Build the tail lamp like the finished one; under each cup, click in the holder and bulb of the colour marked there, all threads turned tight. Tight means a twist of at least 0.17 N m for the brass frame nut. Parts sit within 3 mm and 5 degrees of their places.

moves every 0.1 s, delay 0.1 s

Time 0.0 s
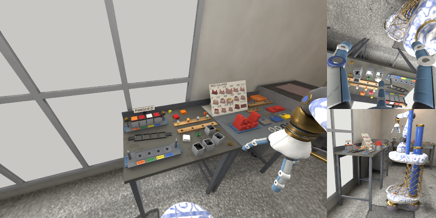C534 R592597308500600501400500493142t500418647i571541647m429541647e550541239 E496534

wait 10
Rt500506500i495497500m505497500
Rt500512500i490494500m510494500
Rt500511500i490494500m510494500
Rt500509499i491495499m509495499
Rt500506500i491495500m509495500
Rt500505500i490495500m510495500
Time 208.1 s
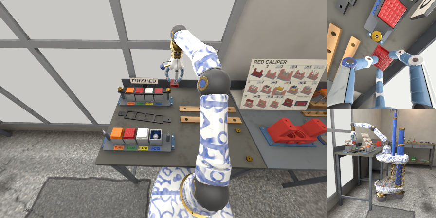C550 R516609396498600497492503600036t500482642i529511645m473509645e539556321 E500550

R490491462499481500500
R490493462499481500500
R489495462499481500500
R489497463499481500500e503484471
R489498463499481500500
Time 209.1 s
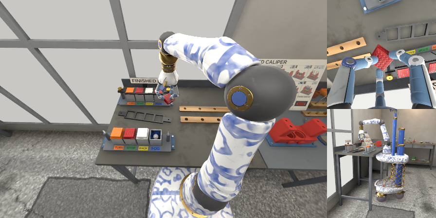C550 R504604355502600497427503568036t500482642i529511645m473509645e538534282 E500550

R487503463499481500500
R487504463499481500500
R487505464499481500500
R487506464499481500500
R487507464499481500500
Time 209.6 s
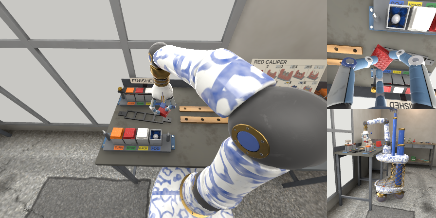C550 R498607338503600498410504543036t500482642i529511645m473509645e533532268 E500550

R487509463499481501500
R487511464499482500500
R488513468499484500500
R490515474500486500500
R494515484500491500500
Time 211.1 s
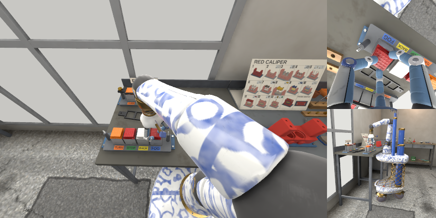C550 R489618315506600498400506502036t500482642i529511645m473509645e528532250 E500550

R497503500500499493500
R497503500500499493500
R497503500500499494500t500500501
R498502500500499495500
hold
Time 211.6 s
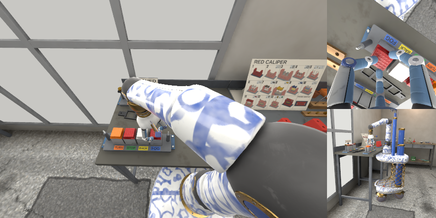C550 R488619315517598499402517500036t500482641i529511645m473509645e528532257 E500550

hold
hold
R500501501500499500500t500497502i488497497m511498497
Rt500481505i502505501m497506501
Rt500464505i518514502m480515502
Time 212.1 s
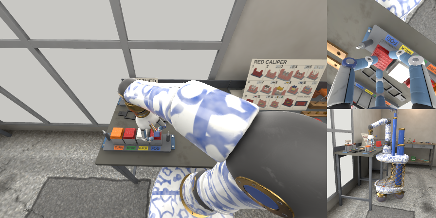C550 R488619315521598499402521499036t500482642i529511645m472509645e529532260 E500550

Rt500461504i523517501m475518501
R500501500t500473500i520516500m479517500
R500499499t500489499i510509499m490510499
R500491499t500495499m497504499
R500482501500501501500t500495500
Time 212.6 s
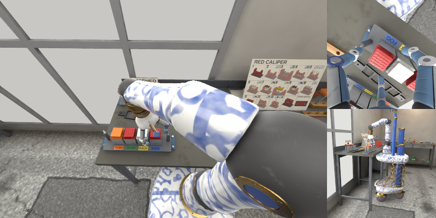C550 R488618315520598499402520499102t500443647i552530646m448530647e529532259 E500550

R499478505500506501500t500496500
R497481510500511501500t500499500
R495488514500516501500t500501500
R494495516501518502500
R493500518501519502500
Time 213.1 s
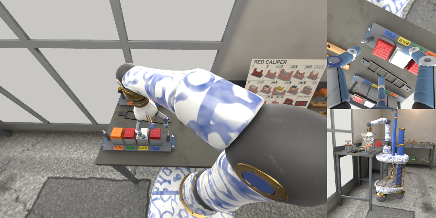C550 R486611319518598496403518516104t500440647i552530646m448530646e530532262 E500550

R493502517501520502500
R493505517501520503500
R494506517501520503500
R494507517502519502500
R493508517502519502500
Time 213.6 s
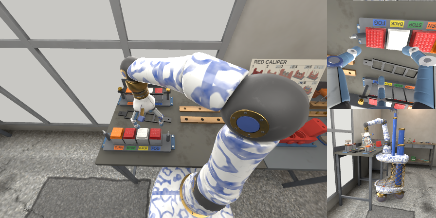C550 R483612328512599492414514549104t500440647i552530646m448530646e534533278 E500550

R493508516502519502500
R494509516502520502500
R494510517502519502500
R493510517502519502500
R493510517502519502500
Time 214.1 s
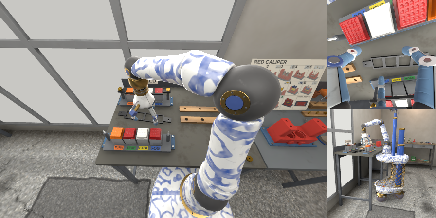C550 R479617337506599492436510576104t500440647i552530646m448530646e535536288 E500550

R493511516503520501500
R494511516503520501500
R493511516503519501500
R494512516502519501500
R493513516503519501500
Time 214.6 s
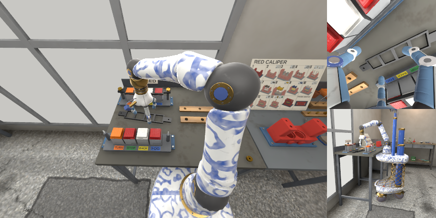C550 R475623345502600494467506594104t500440647i552530646m448530646e533539296 E500550

R494514516503519501500
R493514516503519501500e496508514
R493516516503520500500
R494517516503519500500
R494517513502516500500
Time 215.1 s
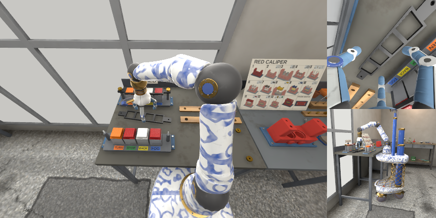C550 R472631354500600498502502600104t500440647i552530646m448530646e530543303 E500550

R496515510502512500500
R498510505
R500503501
hold
hold
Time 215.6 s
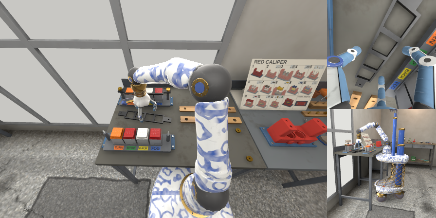C550 R470636357500600500516501599104t500440647i552530646m448530646e528545307 E500550

R499507501
R499514501499500501500
R499514501
R500510500
R500506500
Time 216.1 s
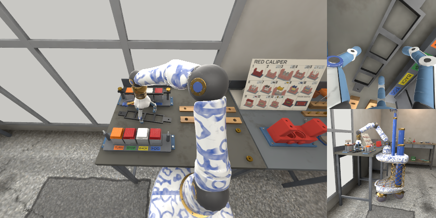C550 R470641358499600499516502599104t500440647i552530646m448530646e527547309 E500550

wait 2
R500501500
Rm500501501
hold
Rt500510500i492495500m509495500
Rt500513500m503499500
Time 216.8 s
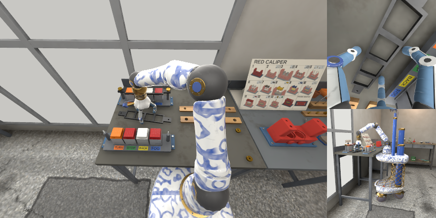C550 R470642358499600499516501599101t500442647i551530646m449529647e527547309 E500550

Ri492495500m509495500
Rt500509501i491495500m509496500
Rt500508501i492495500
Rt500508501i492496500
Rt500510500i493495500m504497500
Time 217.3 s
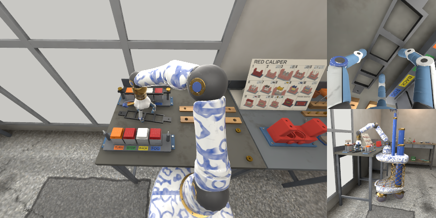C550 R470642358499600499516501599081t500453648i543526646m457526646e527547309 E500550

Rt500512499i494494500m504497500
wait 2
R500493500i502497500
R500482499i503496500
R500470494i503494500m503495500
R500463488500499500500t500509499i501493500m502494500
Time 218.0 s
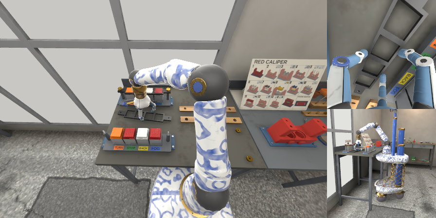C550 R470638357499600499516502599080t500456648i543527647m459528646e527546308 E500550

R498461481500498500500i499492500m501494500
R498463474500497500500i497491499
R498467468500497500500
R498471464500497500500
R497476461500497499500
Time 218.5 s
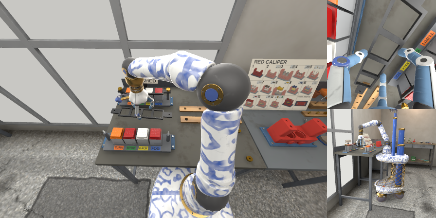C550 R469620347498600499512501599080t500455649i543525647m460528646e529538294 E500550

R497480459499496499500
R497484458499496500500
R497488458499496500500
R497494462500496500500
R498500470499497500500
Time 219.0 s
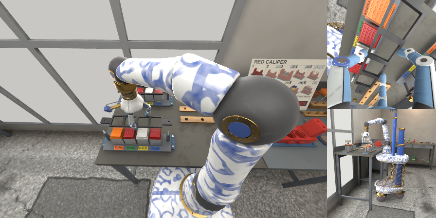C550 R468610325499600500506500600080t500455649i543525646m460528646e530533275 E500550

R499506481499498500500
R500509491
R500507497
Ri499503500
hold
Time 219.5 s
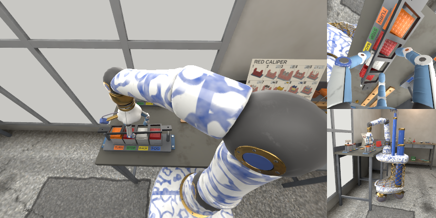C550 R467613316499600499502501600070t500463648i542518646m460524646e530532268 E500550

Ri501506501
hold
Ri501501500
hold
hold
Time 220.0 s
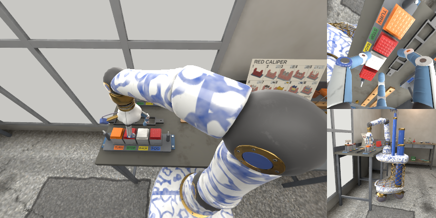C550 R467613316499600499503501600071t500465647i542525647m460523646e530532268 E500550

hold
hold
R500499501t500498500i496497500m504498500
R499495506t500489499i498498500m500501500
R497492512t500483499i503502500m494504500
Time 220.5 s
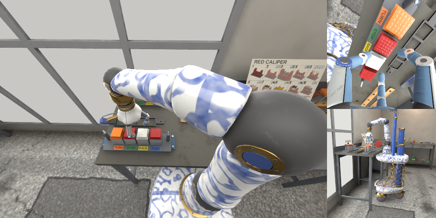C550 R467613316499600499503501600070t500464647i542524646m461523646e530532268 E500550

R494492522t500481499i510506500m488507500
R491495531500499500500t500485500i511506500m488507500
R488502541m492504500e496511548
R487509544i504502500e494515552
R488519542501499500500
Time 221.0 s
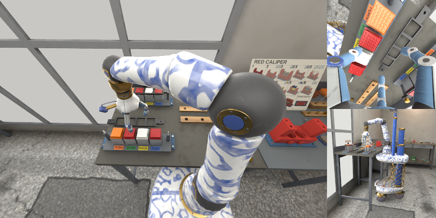C550 R463610329499600499502501600101t500441647i550529647m450529647e529534283 E500550

R490527536
R492534529
R494538521
R497536513
R498531507
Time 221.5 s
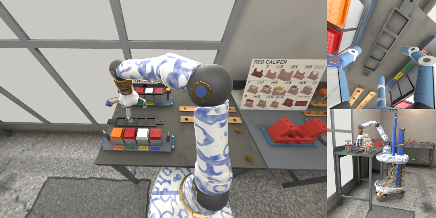C550 R458624346499600499501501600103t500440647i552530647m448530647e524543303 E500550

R499523503
R500517500
R500509499
hold
hold
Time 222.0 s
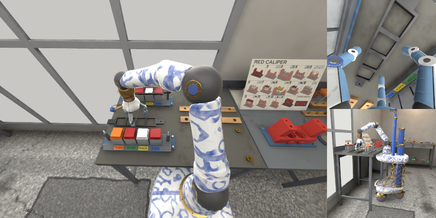C550 R458636348499600499501501600103t500440647i552530647m448530647e523546307 E500550

hold
R500507500
R500515499500499500500
R500515499
R500510499
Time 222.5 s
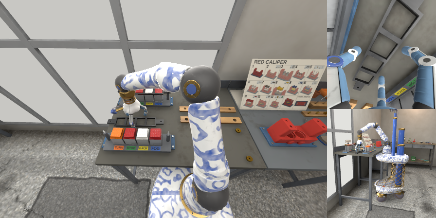C550 R458640348499600499500501600103t500440647i552530647m448530647e522547308 E500550

R500507500
R500505500
hold
hold
hold
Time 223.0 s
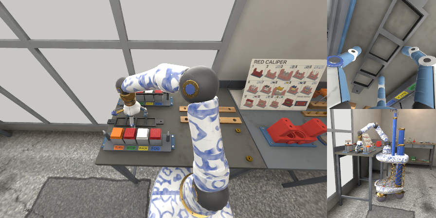C550 R457642348499600500500500600103t500440647i552530646m448530646e522547308 E500550

Rm500501500
R500502500
hold
R500501501
Ri501501500
hold
Rt500510500i491495500m508495500
Rt500513500m509495500
Rt500512500i492496500m507496500
